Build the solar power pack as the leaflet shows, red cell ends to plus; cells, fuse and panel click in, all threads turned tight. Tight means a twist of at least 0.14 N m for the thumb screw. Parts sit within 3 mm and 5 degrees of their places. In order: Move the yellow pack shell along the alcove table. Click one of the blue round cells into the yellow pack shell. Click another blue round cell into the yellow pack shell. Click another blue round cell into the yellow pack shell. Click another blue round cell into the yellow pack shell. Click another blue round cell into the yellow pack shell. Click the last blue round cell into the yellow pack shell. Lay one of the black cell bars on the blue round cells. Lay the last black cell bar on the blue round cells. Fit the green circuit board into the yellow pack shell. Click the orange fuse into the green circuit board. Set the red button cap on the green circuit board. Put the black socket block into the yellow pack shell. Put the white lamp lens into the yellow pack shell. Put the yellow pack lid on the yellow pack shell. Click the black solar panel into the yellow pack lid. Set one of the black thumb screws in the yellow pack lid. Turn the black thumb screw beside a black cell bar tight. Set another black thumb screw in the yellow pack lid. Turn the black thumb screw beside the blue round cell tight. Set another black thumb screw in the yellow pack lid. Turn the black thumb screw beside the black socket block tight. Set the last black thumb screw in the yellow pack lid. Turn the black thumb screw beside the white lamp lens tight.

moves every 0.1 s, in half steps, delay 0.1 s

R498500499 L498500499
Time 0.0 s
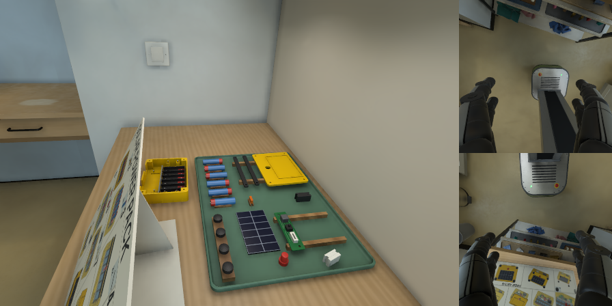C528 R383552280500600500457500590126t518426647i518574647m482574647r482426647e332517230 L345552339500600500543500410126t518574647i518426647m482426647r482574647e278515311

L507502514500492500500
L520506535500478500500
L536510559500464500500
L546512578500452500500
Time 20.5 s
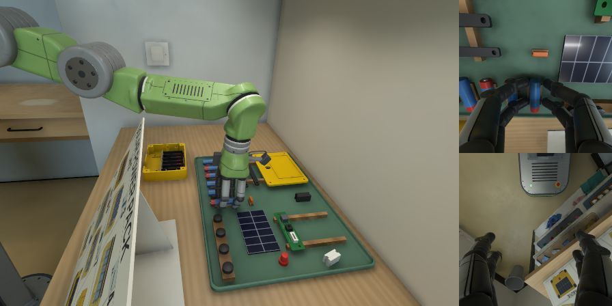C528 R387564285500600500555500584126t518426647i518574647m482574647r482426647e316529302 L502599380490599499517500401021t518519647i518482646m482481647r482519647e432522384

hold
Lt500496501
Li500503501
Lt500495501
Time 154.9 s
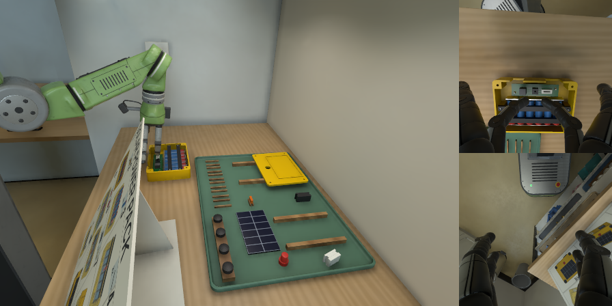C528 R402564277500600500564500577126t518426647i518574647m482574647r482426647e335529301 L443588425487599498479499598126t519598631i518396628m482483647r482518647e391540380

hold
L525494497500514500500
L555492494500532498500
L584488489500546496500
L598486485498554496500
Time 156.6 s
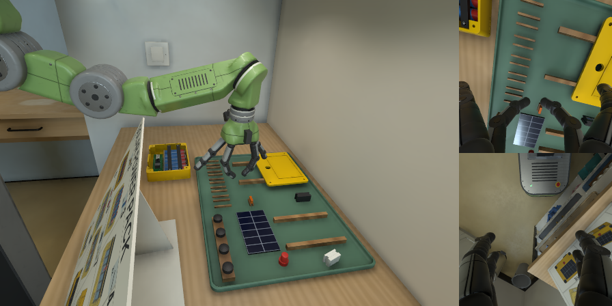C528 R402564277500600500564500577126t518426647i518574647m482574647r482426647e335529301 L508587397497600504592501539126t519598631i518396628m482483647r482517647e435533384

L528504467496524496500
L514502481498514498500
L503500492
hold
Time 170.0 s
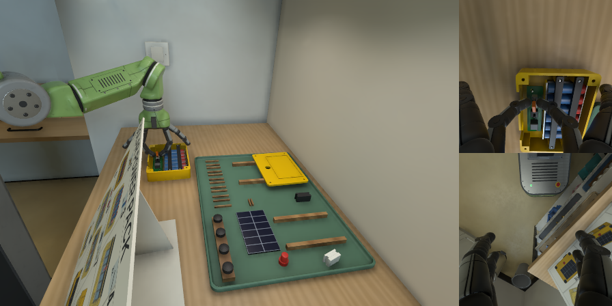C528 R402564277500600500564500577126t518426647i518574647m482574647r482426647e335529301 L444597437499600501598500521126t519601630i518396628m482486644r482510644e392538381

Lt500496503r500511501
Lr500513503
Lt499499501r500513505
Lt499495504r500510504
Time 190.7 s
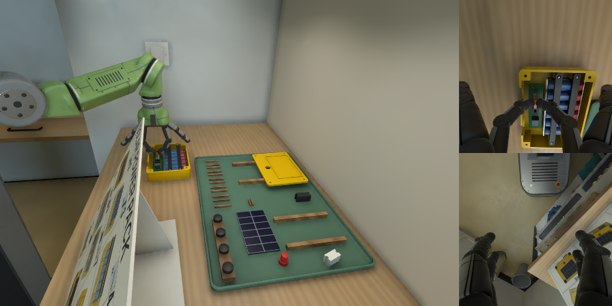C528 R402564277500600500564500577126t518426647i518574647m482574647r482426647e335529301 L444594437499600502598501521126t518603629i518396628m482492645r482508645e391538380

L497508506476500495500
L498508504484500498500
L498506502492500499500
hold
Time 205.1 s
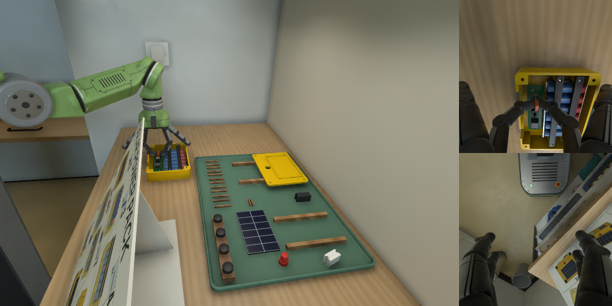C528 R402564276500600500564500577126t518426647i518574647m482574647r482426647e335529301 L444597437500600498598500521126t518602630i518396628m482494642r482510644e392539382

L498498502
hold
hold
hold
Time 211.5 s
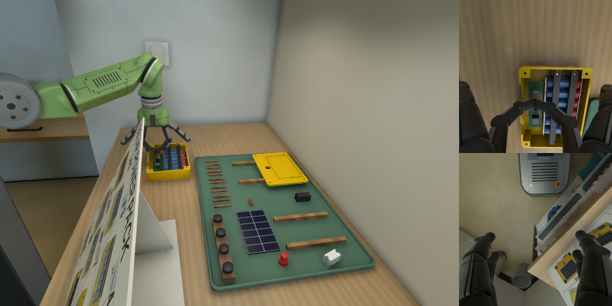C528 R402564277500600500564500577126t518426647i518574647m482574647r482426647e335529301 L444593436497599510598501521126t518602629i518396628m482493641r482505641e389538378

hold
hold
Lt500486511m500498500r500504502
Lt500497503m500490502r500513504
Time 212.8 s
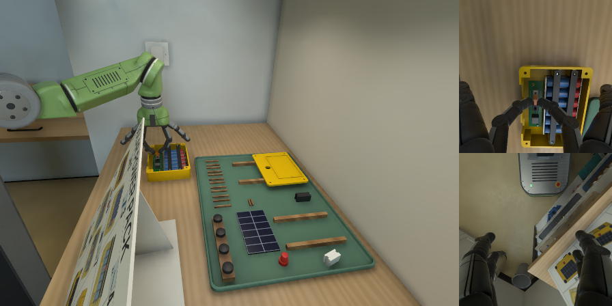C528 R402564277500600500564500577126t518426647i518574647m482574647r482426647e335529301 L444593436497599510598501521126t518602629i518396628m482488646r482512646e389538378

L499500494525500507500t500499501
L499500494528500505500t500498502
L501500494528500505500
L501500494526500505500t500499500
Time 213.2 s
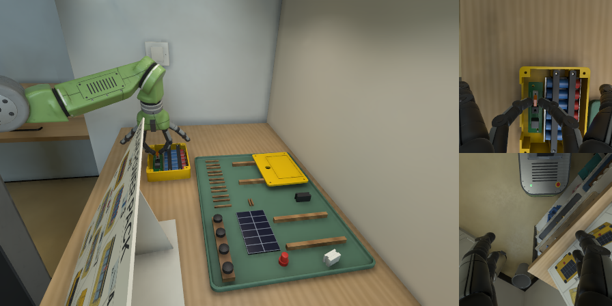C528 R402564277500600500564500577126t518426647i518574647m482574647r482426647e335529301 L445593435494596527598501521126t518601630i518396628m482488646r482512646e385539376

L498500496520500504500t500502499
L500500498512500501500t500501499
L500500500506500501500t500499500
L498500500t500499500
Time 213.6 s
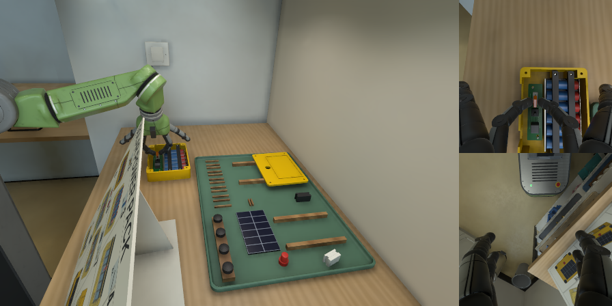C528 R402564277500600500564500577126t518426647i518574647m482574647r482426647e335529301 L445593434491591540598500521126t518601630i518396628m482488646r482512646e381540375

hold
Lt500499500
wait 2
Lt500490509m500516492r500483492
Lt500498502
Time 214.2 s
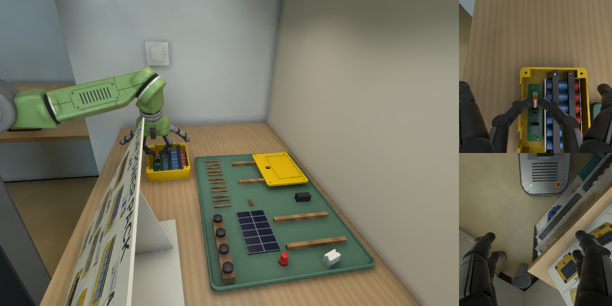C528 R402564277500600500564500577126t518426647i518574647m482574647r482426647e335529301 L445593434491591541598500521126t518598631i518396628m482488646r482512646e381540375

Lt500502499m500517491r500482491
Lt500506495m500519490r500481490
Lt500505496
Lt500504497
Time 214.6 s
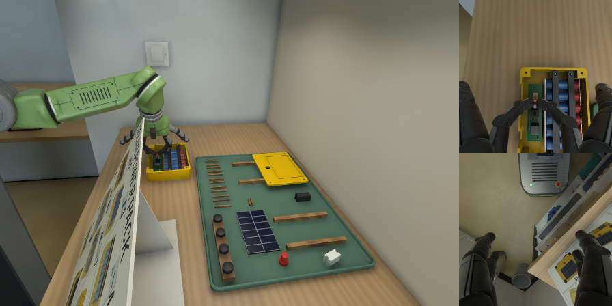C528 R402564277500600500564500577126t518426647i518574647m482574647r482426647e335529301 L445593434491591541598500521126t518598632i518396628m482492645r482508644e381540375

hold
Lt500503498
hold
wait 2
L498500504486500498500
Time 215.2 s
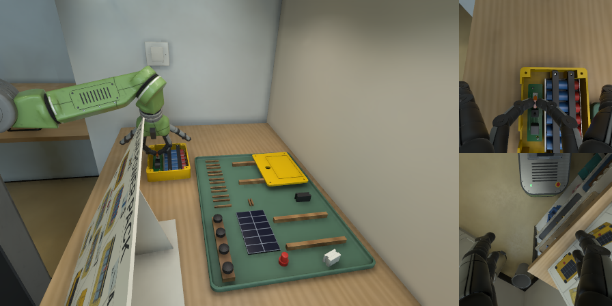C528 R402564277500600500564500577126t518426647i518574647m482574647r482426647e335529301 L445593434491591541598500521126t518603628i518396628m482492645r482508644e381540375

L497500508472500495500
L497502512467500492500
L497502512465500492500
L497502510467500492500
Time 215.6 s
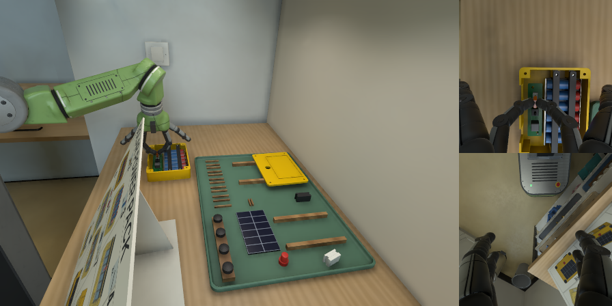C528 R402564277500600500564500577126t518426647i518574647m482574647r482426647e335529301 L444594436494597523598501521126t518603628i518396628m482492645r482508644e385539376

L497502510471500493500
L497504508475500493500
L497504508476500495500
L497506506480500496500
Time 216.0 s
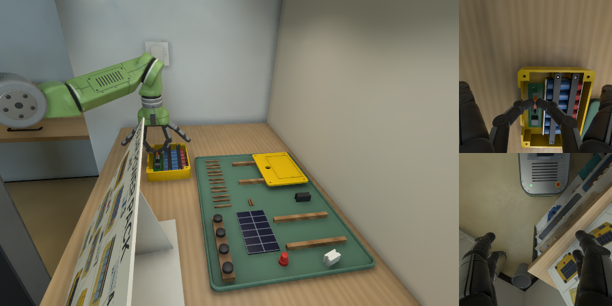C528 R402564277500600500564500577126t518426647i518574647m482574647r482426647e335529301 L444594437499600504598500521126t518603628i518396628m482492645r482508644e391538380

L497506506484498496500
hold
L498502502498500500500
hold
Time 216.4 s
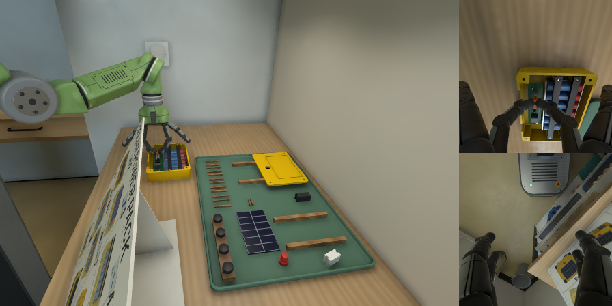C528 R402564277500600500564500577126t518426647i518574647m482574647r482426647e335529301 L444595437501600493598500521126t518603628i518396628m482492644r482508644e394538383

hold
hold
L499498494514500504500
L499494490525500507500
L499492490524500505500
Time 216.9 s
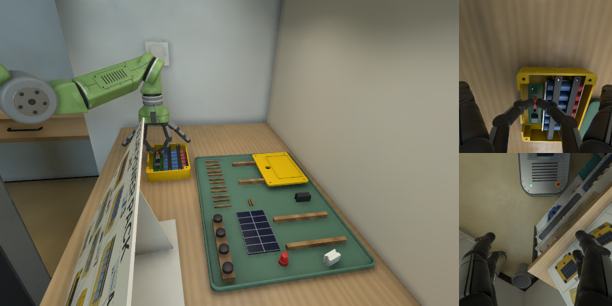C528 R402564277500600500564500577126t518426647i518574647m482574647r482426647e335529301 L444595438501600493598500521126t518603628i518396628m482492644r482508644e393538382

L501494492516500502500
hold
L500500498
L498502502490500499500
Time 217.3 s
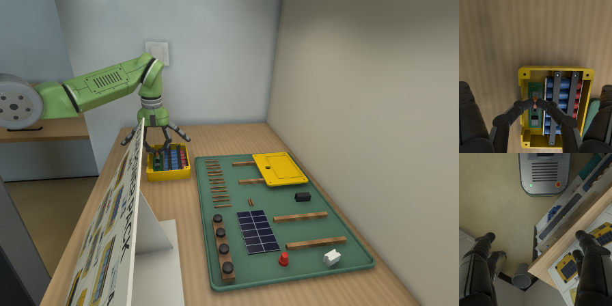C528 R402564277500600500564500577126t518426647i518574647m482574647r482426647e335529301 L444594436498600508598500521126t518603628i518396628m482492645r482508644e390538379

L497506506482500496500
L497506508480500496500
L497506506482500496500
L498504504488500497500
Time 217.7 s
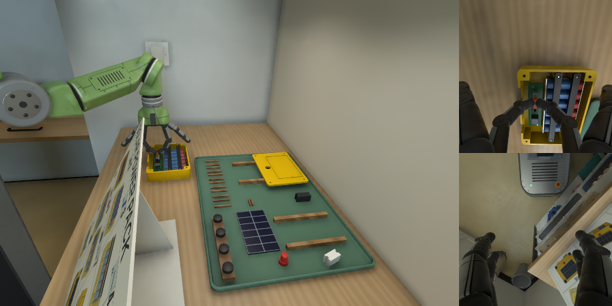C528 R402564277500600500564500577126t518426647i518574647m482574647r482426647e335529301 L444595437500600498598500521126t518603628i518396628m482492645r482508644e392538381

hold
hold
hold
hold
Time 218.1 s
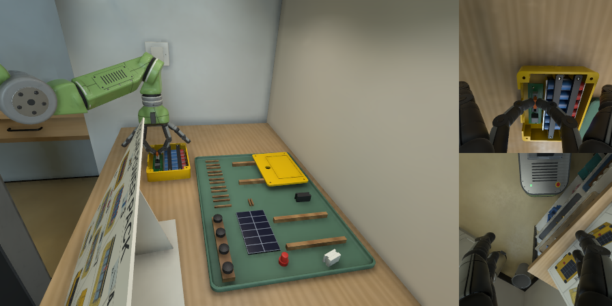C528 R402564277500600500564500577126t518426647i518574647m482574647r482426647e335529301 L444595437502600493598500521126t518603628i518396628m482492645r482508644e393538383

Lt500492507m500495500r500505500
Lt500499501m500492500r500508500
Lm500490500r500510500
Lm500493500r500507500
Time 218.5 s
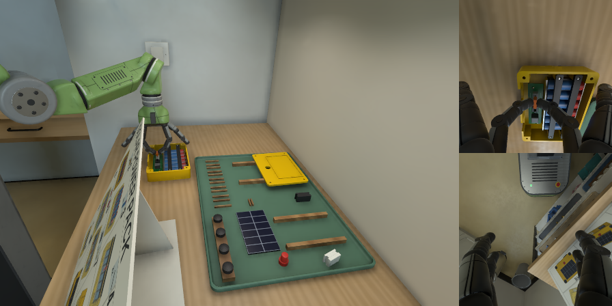C528 R402564277500600500564500577126t518426647i518574647m482574647r482426647e335529301 L444595437501600493598500521126t518599632i518396628m482489644r482511644e393538383

Lm500501501r500499501
Lm500505502r500495502
hold
Lt500499500m500504501
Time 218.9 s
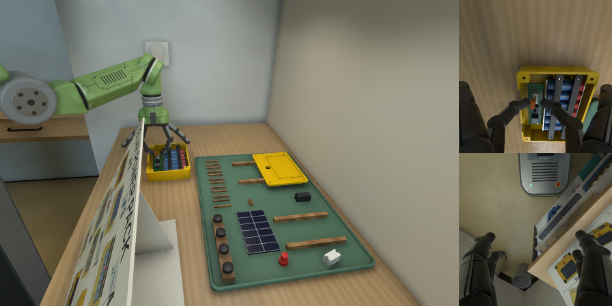C528 R402564277500600500564500577126t518426647i518574647m482574647r482426647e335529301 L444595437501600493598500521126t518602629i518396628m482484645r482516645e393538383

Lr500498501
Lt500498501
Lt500497501
Lt500498501
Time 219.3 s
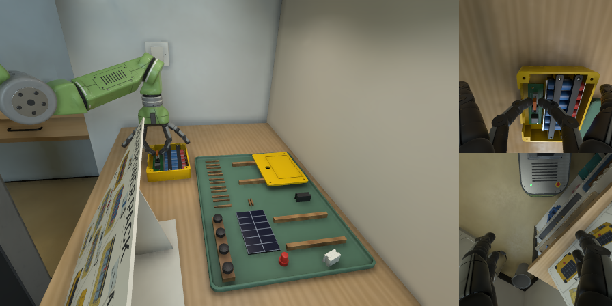C528 R402564277500600500564500577126t518426647i518574647m482574647r482426647e335529301 L444595437501600493598500521126t518601630i518396628m482488646r482512647e393538383

Lt500495504m500502500r500498500
Lt500490508m500503500r500497500
Lt500499501m500503500r500497500
Lt500505496m500503500
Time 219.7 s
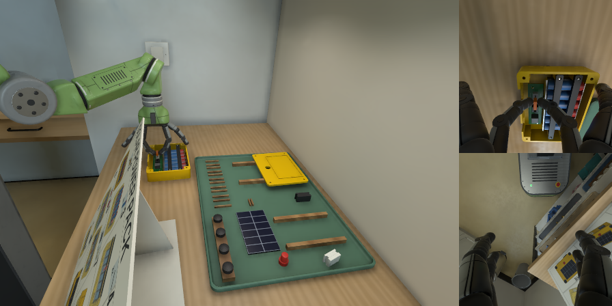C528 R402564277500600500564500577126t518426647i518574647m482574647r482426647e335529301 L444595437501600493598500521126t518595634i518396628m482490647r482510647e393538383

Lm500505500r500495499
Lt500504497m500506499r500494498
Lt500503498m500507498r500492497
Lm500508497r500491497
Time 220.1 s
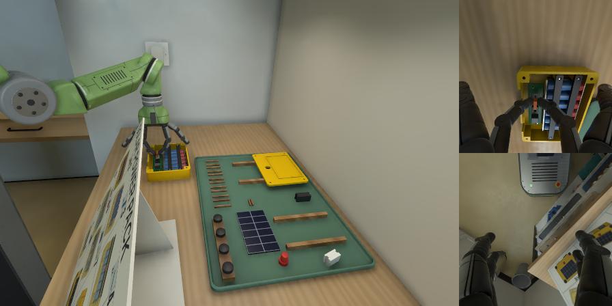C528 R402564277500600500564500577126t518426647i518574647m482574647r482426647e335529301 L444595437501600493598500521126t518600631i518396628m482491648r482509647e393538383

Lt500502499m500509496r500490496
Lm500510495r500490495
hold
hold
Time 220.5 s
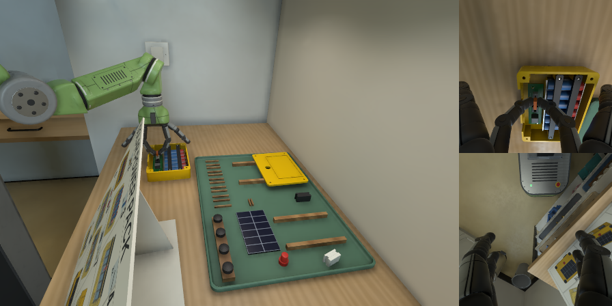C528 R402564277500600500564500577126t518426647i518574647m482574647r482426647e335529301 L444595437501600493598500521126t518603629i518396628m482491647r482509647e393538383

L498500502
hold
L498500502
hold
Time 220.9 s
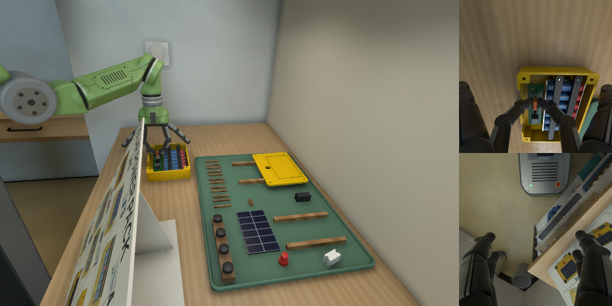C528 R402564277500600500564500577126t518426647i518574647m482574647r482426647e335529301 L444596437501600493598500521126t518603629i518396628m482491647r482509647e393538383

L498502500
hold
hold
hold
L500498500502500502500
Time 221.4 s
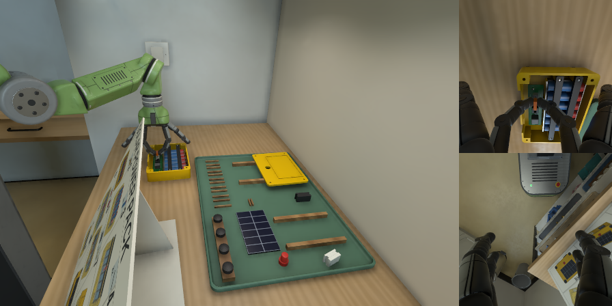C528 R402564277500600500564500577126t518426647i518574647m482574647r482426647e335529301 L444596437501600493598500521126t518603629i518396628m482491647r482509647e393538383

L500496500506500503500
L498496500508500501500
L498498500506500501500
L498500500
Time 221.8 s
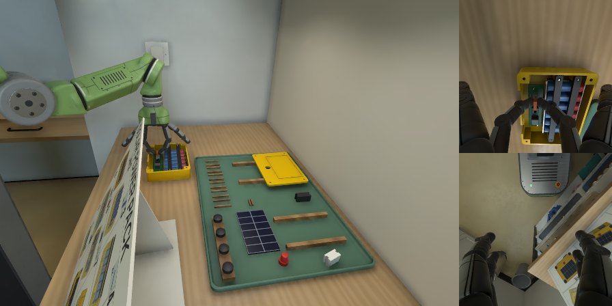C528 R402564277500600500564500577126t518426647i518574647m482574647r482426647e335529301 L444595437500600497598500521126t518603629i518396628m482491647r482509647e393538382

L498502500
hold
hold
Lm500501500r500499500
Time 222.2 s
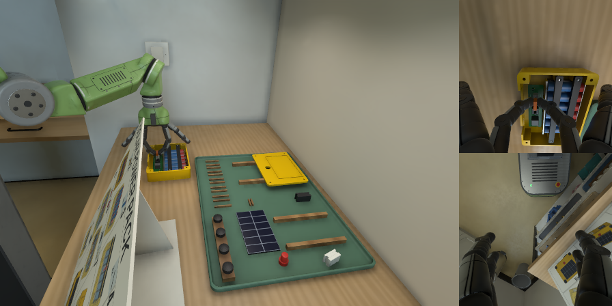C528 R402564277500600500564500577126t518426647i518574647m482574647r482426647e335529301 L444596437500600497598501521126t518603629i518396628m482491647r482509647e393538382

Lr500498500
Lm500502499r500497500
Lm500504498r500495499
Lm500505497r500494498
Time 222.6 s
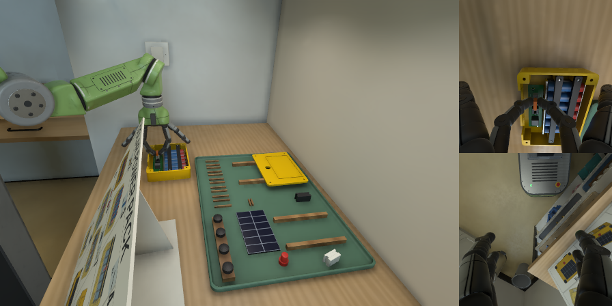C528 R402564277500600500564500577126t518426647i518574647m482574647r482426647e335529301 L444596437500600497598501521126t518603629i518396628m482491647r482510647e393538382

L500500500502500500500t500499500m500506497r500493497
L498498500504500500500
L498496500504500500500
L498498500504500500500
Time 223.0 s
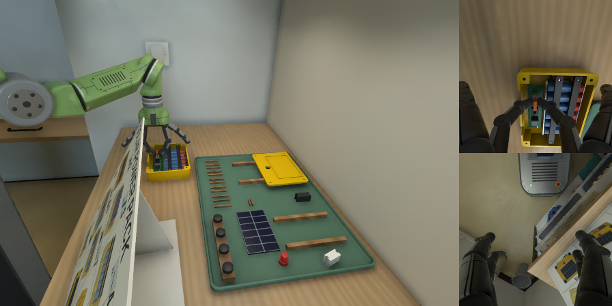C528 R402564277500600500564500577126t518426647i518574647m482574647r482426647e335529301 L444596437500600498598501521126t518602629i518396628m482491646r482509647e392538382

hold
hold
hold
Lt500492507m500494500r500506500
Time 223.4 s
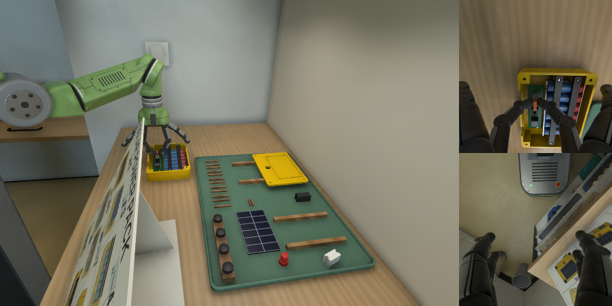C528 R402564277500600500564500577126t518426647i518574647m482574647r482426647e335529301 L444595437499600500598500521126t518602629i518396628m482491646r482509647e392538381

Lt500497502m500491500r500509500
Lm500489500r500511500
Lt500503497m500497500r500504500
Lt500501499m500502500r500498500
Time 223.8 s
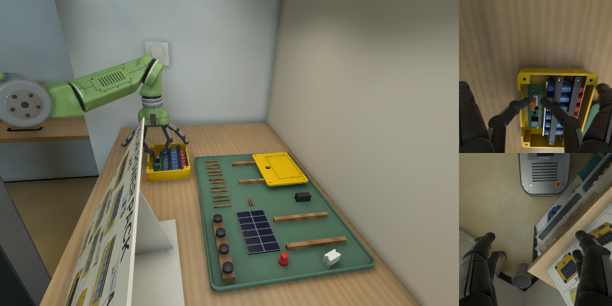C528 R402564277500600500564500577126t518426647i518574647m482574647r482426647e335529301 L444596437499600500598501521126t518598632i518396628m482482646r482517647e392538381

Lm500505500r500495500
hold
hold
hold
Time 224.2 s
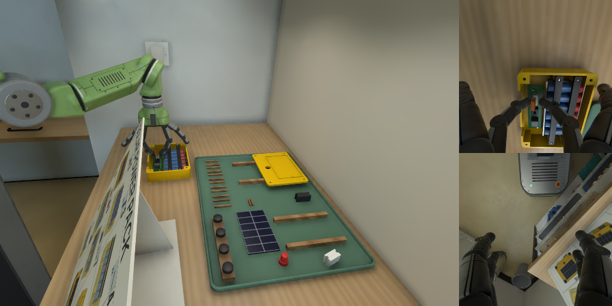C528 R402564277500600500564500577126t518426647i518574647m482574647r482426647e335529301 L444596437499600500598501521126t518599631i518396628m482486646r482514647e392538381

hold
hold
Lt500484512m500506501r500495500
Lt500492507
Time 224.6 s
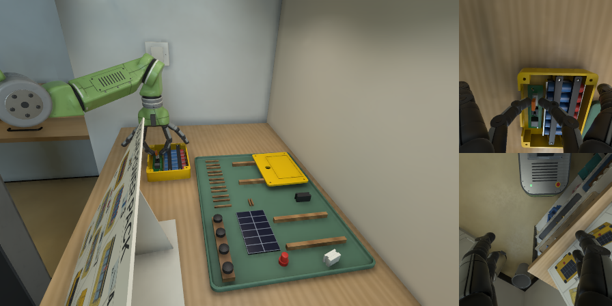C528 R402564277500600500564500577126t518426647i518574647m482574647r482426647e335529301 L444596437499600500598501521126t518599631i518396628m482486646r482513647e392538381

Lt500503498m500505500
L498500498t500512490
Lt500515487m500504498r500496498
Lt500507494m500505497r500494498
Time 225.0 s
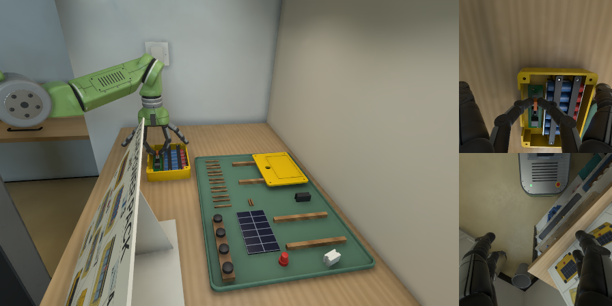C528 R402564277500600500564500577126t518426647i518574647m482574647r482426647e335529301 L444595437500600500598500521126t518600631i518396628m482490647r482510647e392538381

Lt500502499m500506497r500492497
Lm500507496r500491496
Lt500498502m500508496r500490496
Lt500497502m500510496r500490496
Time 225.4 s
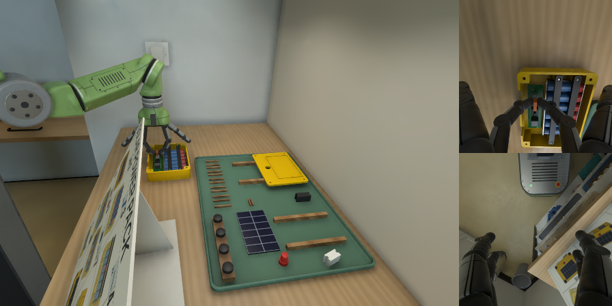C528 R402564277500600500564500577126t518426647i518574647m482574647r482426647e335529301 L444595437499600500598501521126t518605627i518396628m482491646r482509647e392538381

hold
hold
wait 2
L498500502
hold
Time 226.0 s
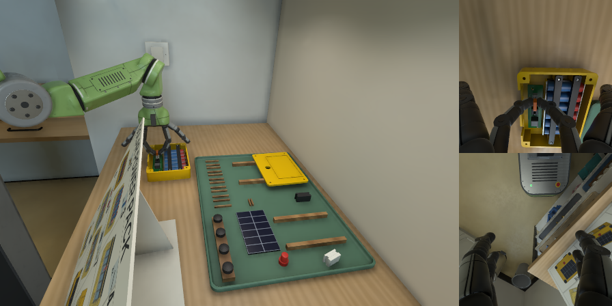C528 R402564277500600500564500577126t518426647i518574647m482574647r482426647e335529301 L444595437499600500598501521126t518602629i518396628m482491647r482508647e392538381

L498500500
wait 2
Lt500487510m500497500r500503500
Lt500498502m500495500r500505500
Lt500503498m500495500r500505500
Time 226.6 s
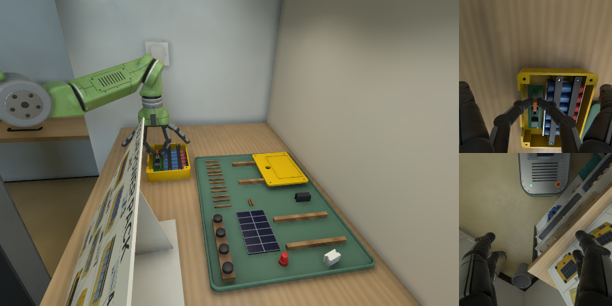C528 R402564277500600500564500577126t518426647i518574647m482574647r482426647e335529301 L444596437499600500598501521126t518599631i518396628m482490647r482509647e392538381

Lm500497500r500503500
Lm500501500r500499500
hold
hold
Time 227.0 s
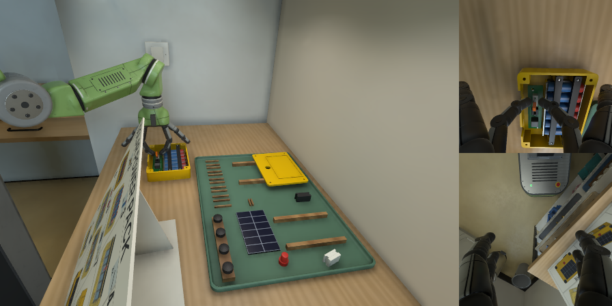C528 R402564277500600500564500577126t518426647i518574647m482574647r482426647e335529301 L444596437499600500598501521126t518602629i518396628m482486647r482513647e392538381

Lm500502500
Lt500499500m500501500
hold
hold
Lt500488509m500499500r500502500
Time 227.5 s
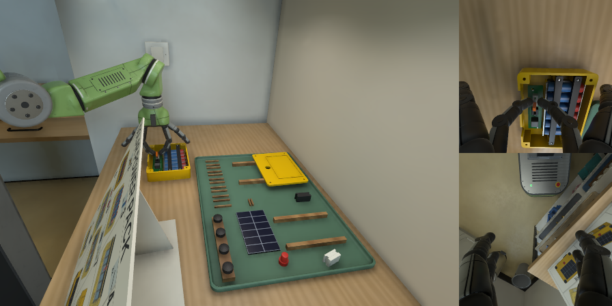C528 R402564277500600500564500577126t518426647i518574647m482574647r482426647e335529301 L444596437499600500598501521126t518601630i518396628m482488647r482511647e392538381

Lt500496503
Lt500501499
Lt500506495m500499500
Lt500505496
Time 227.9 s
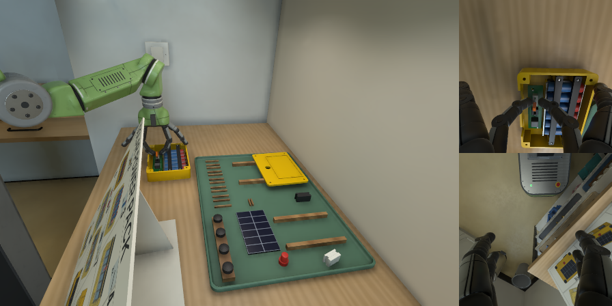C528 R402564277500600500564500577126t518426647i518574647m482574647r482426647e335529301 L444596437499600500598501521126t518596633i518396628m482488647r482513647e392538381

Lt500503498
Lt500503499
Lt500502499
hold
Lt500499500
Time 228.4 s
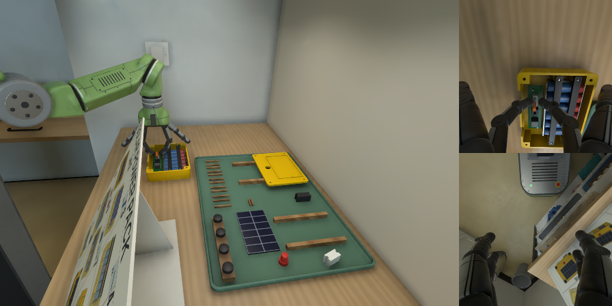C528 R402564277500600500564500577126t518426647i518574647m482574647r482426647e335529301 L444596437499600500598501521126t518603629i518396628m482487647r482513647e392538381

Lt500498501
hold
L498498500502500500500t500498501
L498496498510500501500t500499500
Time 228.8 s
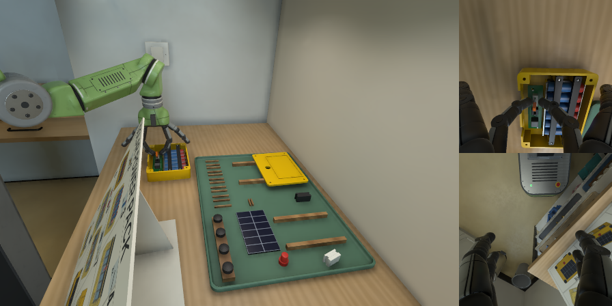C528 R402564277500600500564500577126t518426647i518574647m482574647r482426647e335529301 L444596437499600500598501521126t518601630i518396628m482487647r482513647e392538381

L499492494518500504500
L501490490525500507500t500498501
L501492488529500507500
L501492488532502506500
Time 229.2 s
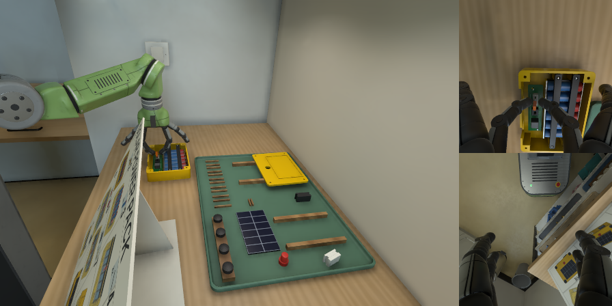C528 R402564277500600500564500577126t518426647i518574647m482574647r482426647e335529301 L444594437497599512598501521126t518600630i518396628m482487647r482513647e389539378

L501492488532502506500
L501496488528500505500
L501498490524500505500
L501498492516500504500
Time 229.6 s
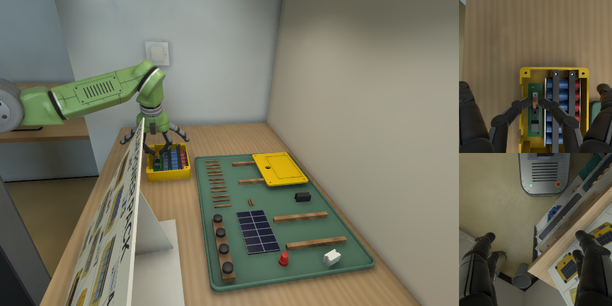C528 R402564277500600500564500577126t518426647i518574647m482574647r482426647e335529301 L444593435492594533598500521126t518598631i518396628m482487647r482513647e383540375

L498500496510500503500
L498500498504500500500
hold
hold
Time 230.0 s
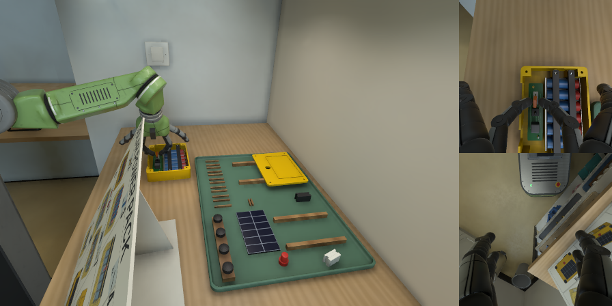C528 R402564277500600500564500577126t518426647i518574647m482574647r482426647e335529301 L445593434491591541598501521126t518598631i518396628m482487646r482513647e381540375

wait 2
Lt500490508m500507499r500493499
Lt500499501
Lt500502498
Lt500507495m500505499r500494499
